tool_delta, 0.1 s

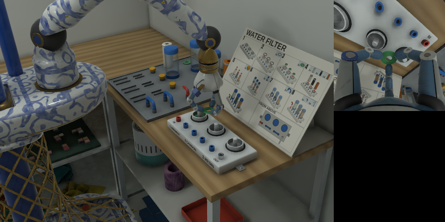R 96 693 1127, 0 100 1, -52 -1 85, 31, tips 0 -25 132, 20 10 133, -21 11 132. Base. Camera 782, -3 52 85, 100 6 0

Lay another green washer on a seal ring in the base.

R500467507501500504485t500503498i496498498m504497498
